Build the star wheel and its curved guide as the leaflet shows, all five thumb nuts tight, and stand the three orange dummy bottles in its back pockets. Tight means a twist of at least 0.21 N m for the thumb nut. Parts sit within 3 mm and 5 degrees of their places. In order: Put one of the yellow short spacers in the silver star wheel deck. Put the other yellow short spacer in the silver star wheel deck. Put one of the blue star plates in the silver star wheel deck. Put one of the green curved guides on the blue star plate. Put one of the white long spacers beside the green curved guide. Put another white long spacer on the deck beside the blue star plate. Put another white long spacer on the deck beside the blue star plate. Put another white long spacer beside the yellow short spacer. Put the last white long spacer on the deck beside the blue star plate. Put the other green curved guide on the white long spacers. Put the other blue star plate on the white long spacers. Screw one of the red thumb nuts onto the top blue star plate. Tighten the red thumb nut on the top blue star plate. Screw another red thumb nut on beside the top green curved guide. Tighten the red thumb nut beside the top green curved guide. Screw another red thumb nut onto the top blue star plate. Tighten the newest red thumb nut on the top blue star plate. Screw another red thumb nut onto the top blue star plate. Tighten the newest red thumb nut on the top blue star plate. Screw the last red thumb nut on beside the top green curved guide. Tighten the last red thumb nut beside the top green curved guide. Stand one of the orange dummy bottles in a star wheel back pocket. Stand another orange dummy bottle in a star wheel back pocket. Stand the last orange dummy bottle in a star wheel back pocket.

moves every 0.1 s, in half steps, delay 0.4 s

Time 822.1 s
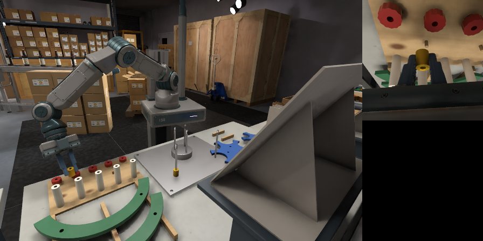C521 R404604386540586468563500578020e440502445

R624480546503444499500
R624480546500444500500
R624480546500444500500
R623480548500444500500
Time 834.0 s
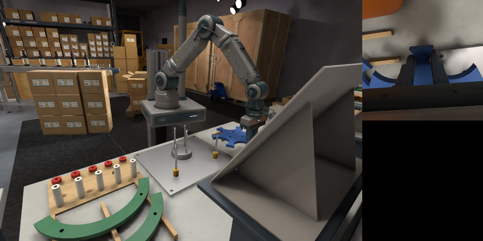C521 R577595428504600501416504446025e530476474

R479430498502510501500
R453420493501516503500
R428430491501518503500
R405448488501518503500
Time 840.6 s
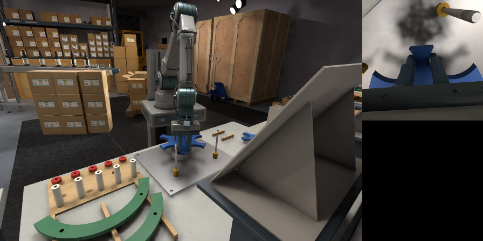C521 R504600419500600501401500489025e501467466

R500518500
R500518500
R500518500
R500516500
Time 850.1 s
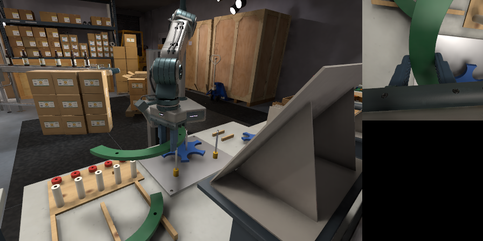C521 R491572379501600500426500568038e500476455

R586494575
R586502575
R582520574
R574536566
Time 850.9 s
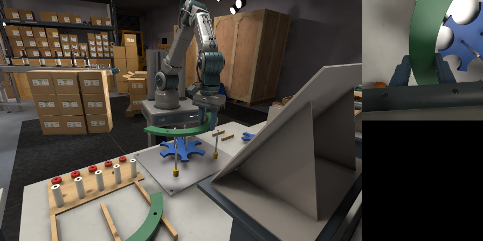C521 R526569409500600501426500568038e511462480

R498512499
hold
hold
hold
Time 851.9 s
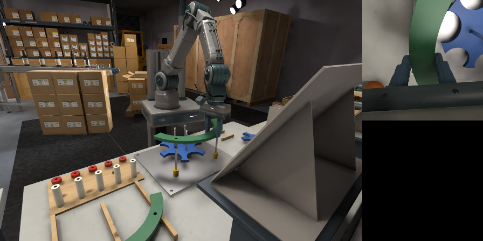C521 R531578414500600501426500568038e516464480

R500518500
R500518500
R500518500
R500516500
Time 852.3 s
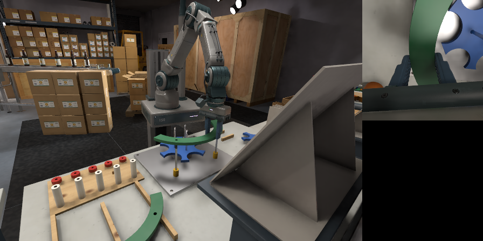C521 R531580414500600501426500568038e516465479

R500516500
R500518500
R499518502
R499518502
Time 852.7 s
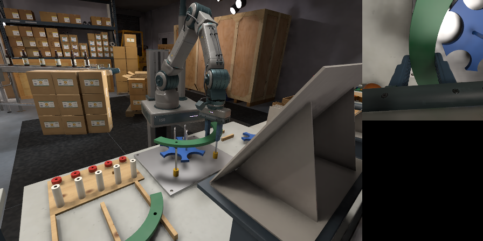C521 R531582414500600501426500568038e517466478

R500518500e510508498
R500518500
R500518500
R500518500
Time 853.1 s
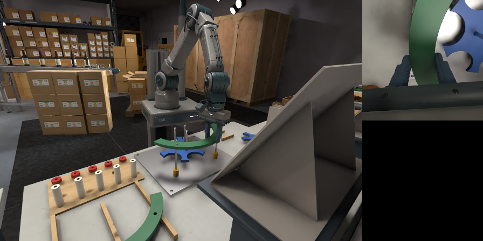C521 R531584414500600501426500567038e517467477

R500518500
R500518500
R499518502
R499520502
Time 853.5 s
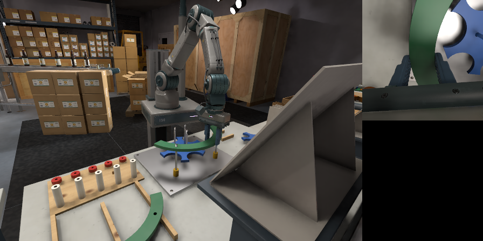C521 R531587414500600501426500567038e519468476

R500520500
R500520500
R500518500
R500518500
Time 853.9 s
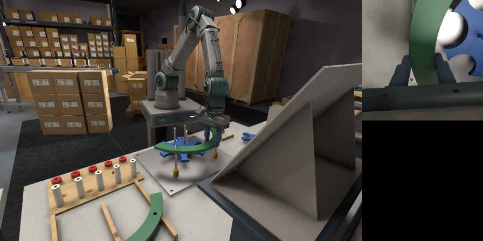C521 R531589414500600501426500568038e519469475

R500518500
R500520500
R499520502
R499518502
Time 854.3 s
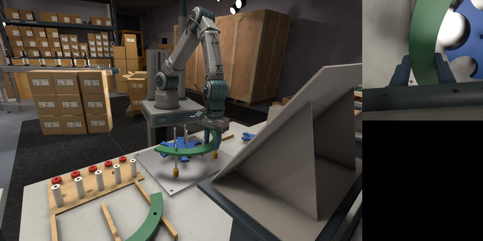C521 R531592414500600501426500568038e520470474

R500518500
R500518500
R500520500
R500520500
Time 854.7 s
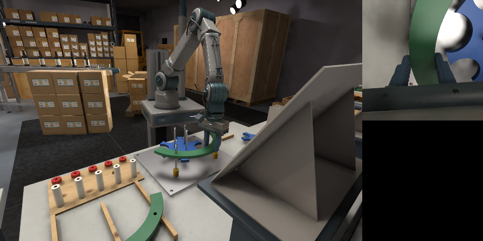C521 R531594414500600501426500568038e520471472

R500520500
R500518500
R499518502
R499518502
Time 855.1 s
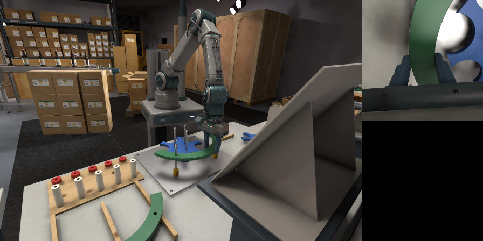C521 R531597414500600501426500568038e521472471

R499518502
R500518500
R500518500
R500518500
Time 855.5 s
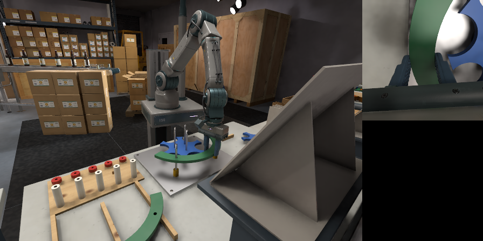C521 R531599414500600501426500568038e521474470

R500516500
R500516500
R500518500
R500518500
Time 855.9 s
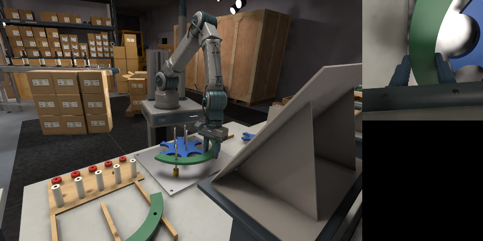C521 R531601414500600501426500568038e522475469

R500518500
R499518502
R499518502
R499518502
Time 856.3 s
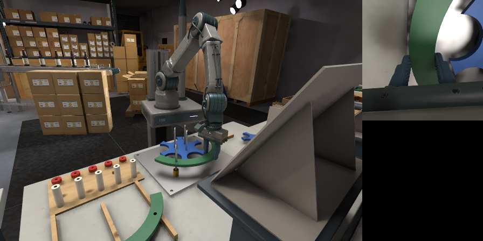C521 R531604414500600501426500568038e522476468

R500518500
R500518500
R500518500
R502518501
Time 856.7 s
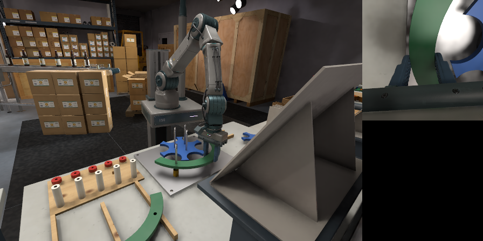C521 R531606414500600501426500568038e523477467

R500516500
R499512502
R499510502
hold
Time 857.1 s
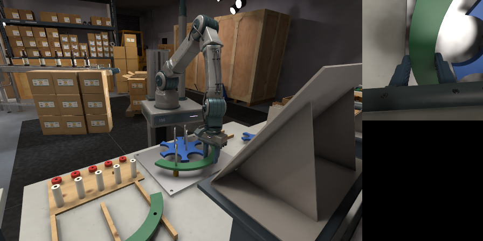C521 R531608414500600501426500568038e523479465

hold
hold
R500508500500498500514
hold
hold
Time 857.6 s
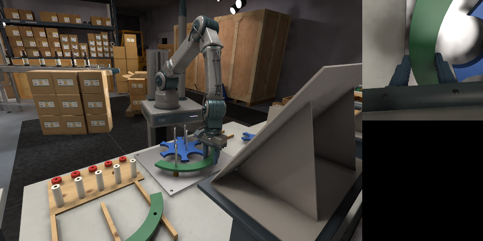C521 R531609414500600501426500568038e523480465

R500506500
hold
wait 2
R500490500
R497466501500500500492
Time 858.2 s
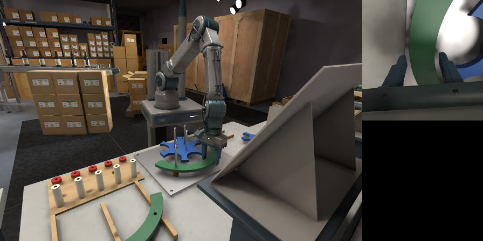C521 R531609414500600501426500567052e523480464

R494432500500498500500
R486410498500496500500
R466396494500494500500
R441398490500492500500
R412416482502492501500
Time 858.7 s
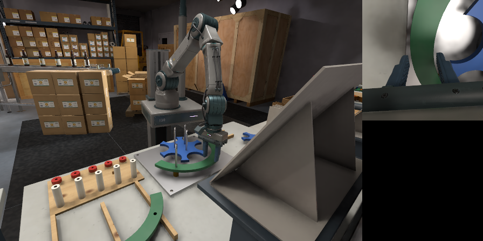C521 R531604414500600501426500567044e522477467

R390442478502492501500
R376472476501492503500
R367492475499494502500
R366506474500494500500
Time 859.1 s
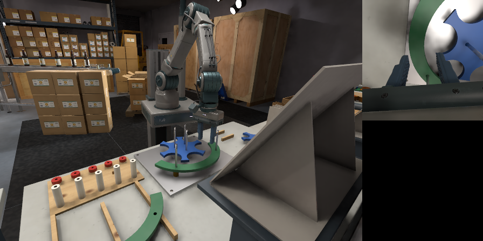C521 R523582412501600500422500563044e514466476

R366512472500492500500
R366518472500492500500
R368524473499492502500
R374542475499492502500
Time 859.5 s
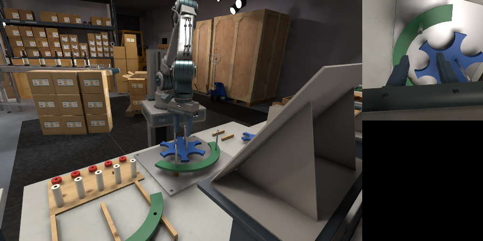C521 R498575408500600501419500559044e502461476

R386562478500492500500
R414582483500494500500
R445588487500494500500
R474574494
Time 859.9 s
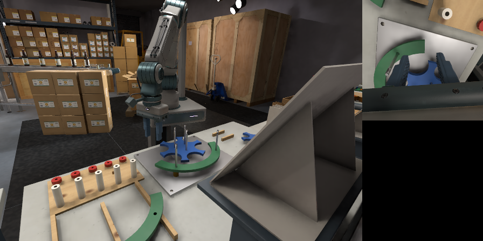C521 R471577402500600501416500554044e491463469

R490552498
R499528502499498502500
R502514501e509504495
Re507500499
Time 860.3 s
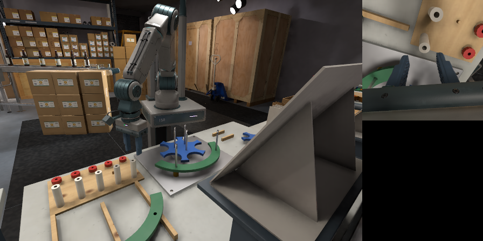C521 R455592399501600501414500550044e482471457

hold
hold
R498520499498500499500
R498532499498502499500
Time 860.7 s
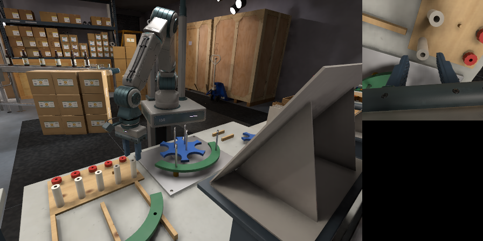C521 R455596399500600501413500550044e481475454

R497548501
R500554500
R500552500
R501540498
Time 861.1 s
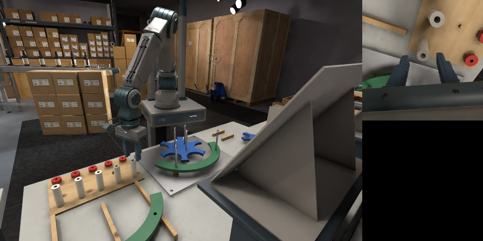C521 R454598399500600500413500550044e481475454

R500526500
hold
hold
R500508500500500500460
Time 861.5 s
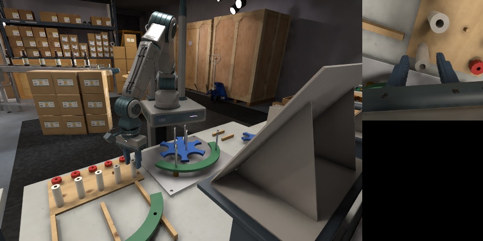C521 R454606399501600500414500550044e479479450

R500508500500500500460
R500508500500500500473
hold
hold
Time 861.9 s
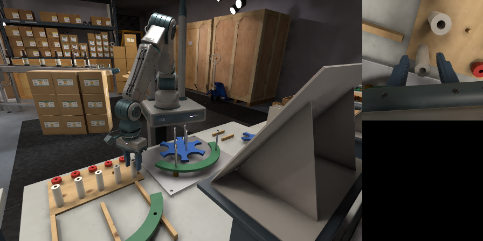C521 R454608399501600500414500550042e479481448

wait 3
R500498500
R500486500
R500470500
R502458501
R508442501
R521430502
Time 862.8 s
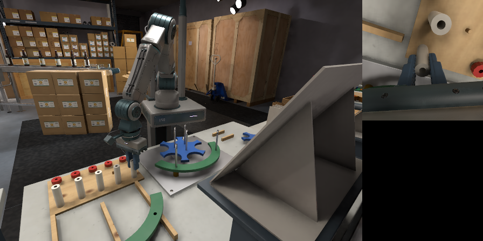C521 R454607399501600500414500550020e479480449

R544420503
R566418502
R584424503
R592434504
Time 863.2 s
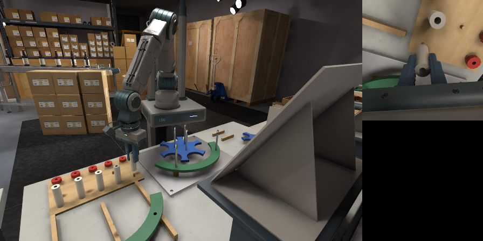C521 R455597399501600500414501550020e481475454

R595442505
R597448506
R594460505500498500500
R585476503
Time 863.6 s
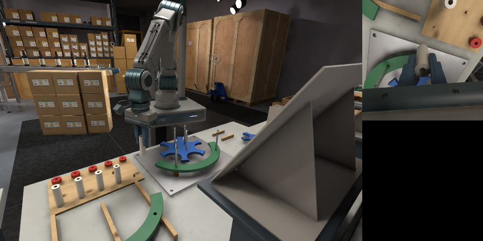C521 R467580399500600500414500550020e488466464

R564500503
R540520502
R520528500
R507522499
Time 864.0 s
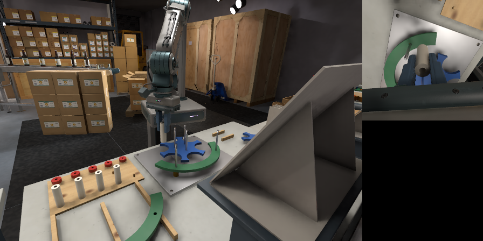C521 R486568400500600500413500550020e495461473

R502514501
hold
hold
hold
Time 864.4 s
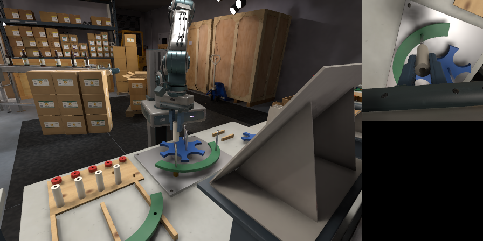C521 R495568401500600500413500550020e499461474

R500510500
R498514499
R498516499
R500518500
R500518500
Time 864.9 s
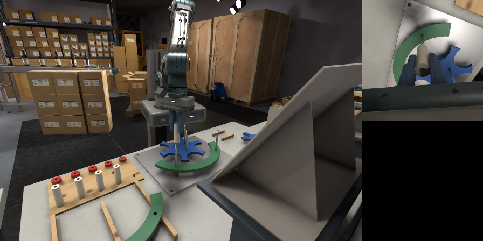C521 R496569401500600500413500550020e499461474

R500520500
R500518500
R500518500
R500518500
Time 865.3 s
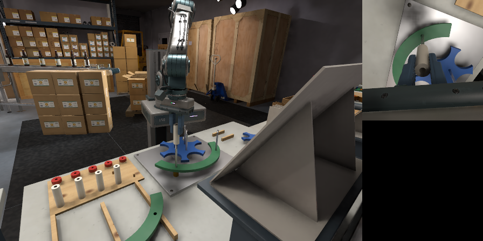C521 R496571401500600500413500550020e499462473

R498520499
R500520500
R500520500
R500518500
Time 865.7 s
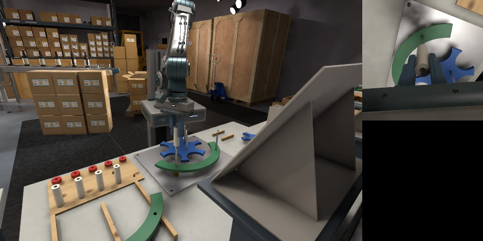C521 R496573401500600500413500550020e499463472

R500518500
R500516500
hold
hold
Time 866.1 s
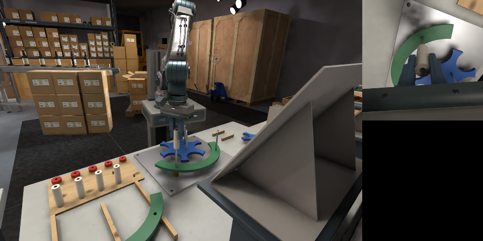C521 R496576401500600500413500550020e500464471

hold
R500520500e509508493
R500534500
R499554502502500501500
R499564502
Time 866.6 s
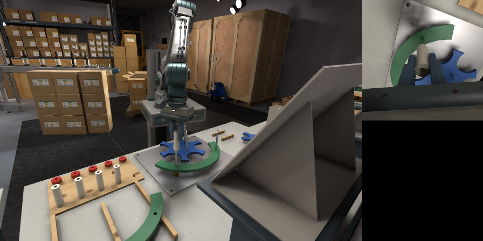C521 R496577401500600500413500550020e500464470

R500572500
R500572500
R502560501
R499544502
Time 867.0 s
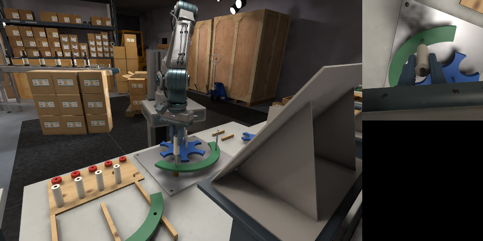C521 R496583401500600501413500550020e501466467

R499526502
hold
hold
hold
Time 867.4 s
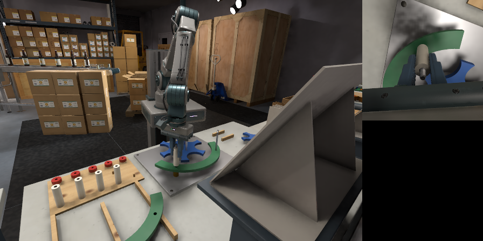C521 R496595401500600501413499550020e503472461

R500508500501500498518
hold
R500506500500500500500
hold
hold
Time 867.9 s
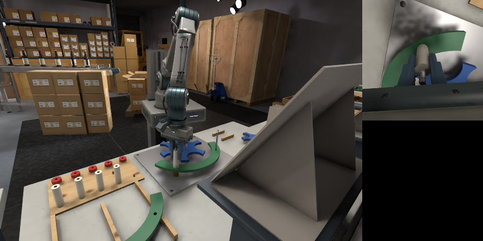C521 R495597401500600501413500550020e502473460

R500508500
hold
hold
R500498500
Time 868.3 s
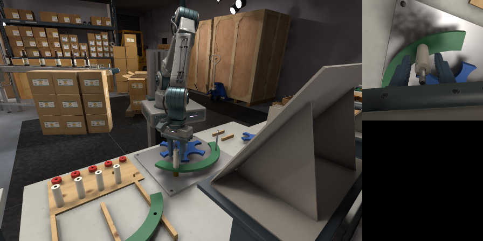C521 R496596401500600501413500550038e502473460

R500484500
R500462500
R497446501500500500506
R490430498
R477424497
R452438491
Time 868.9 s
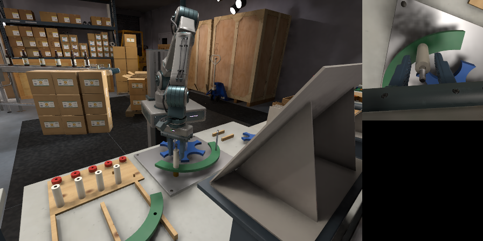C521 R496594401500600501413500550038e502472461

R422462484
R396498478
R385524475
R386542476
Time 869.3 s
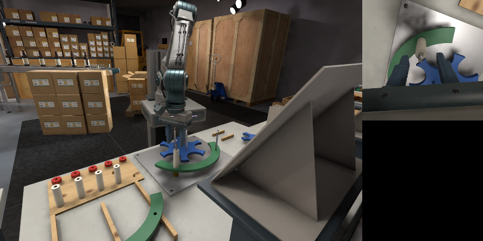C521 R494580401500600500413500550044e500465468

R391550476
R393558476
R390564478
R405568479
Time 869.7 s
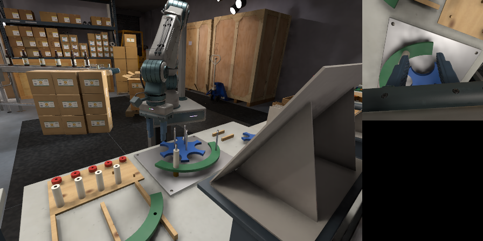C521 R475576397501600501413500550044e492465466

R425568483
R456556490
R478542495
R494526498
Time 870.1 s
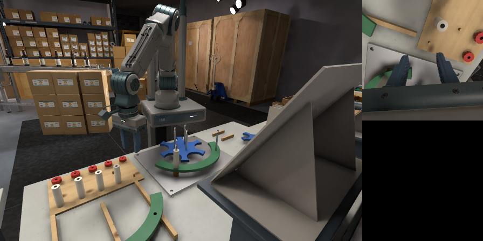C521 R453585392501600501413500550044e481473455

hold
hold
hold
R499518502500498500500
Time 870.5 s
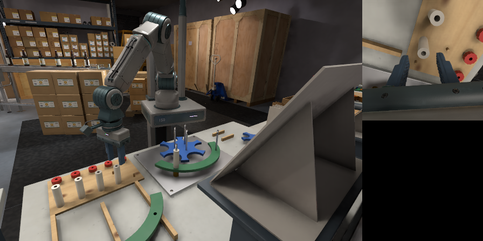C521 R442595390501600501413500550044e474480449

R499530502
R499546502
R500554500
R500552500
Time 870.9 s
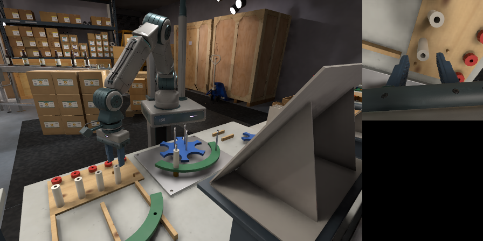C521 R442596390501600500413500550044e474481448

R500540500
R500524500
R500514500
hold
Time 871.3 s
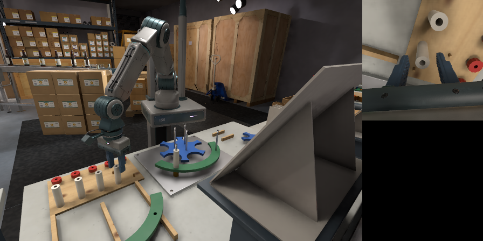C521 R442604390501600501413500549044e473484446

R500508500500500500460
R500508500500500500460
R500508500500500500473
hold
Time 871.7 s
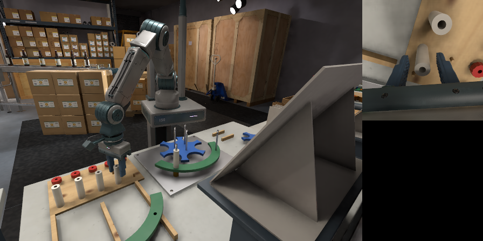C521 R442607390501600501413500549044e472487444

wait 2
R500498500
R500486500
R500470500
R503460503
R515448515
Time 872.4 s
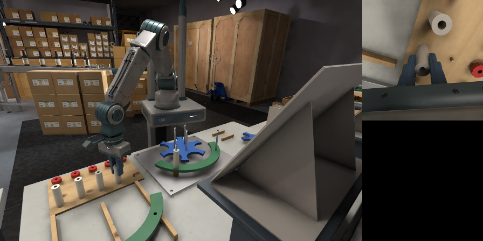C521 R442607390501600501413500549020e472487444

R531442530e532450542
R555438554
R574440570
R584442583
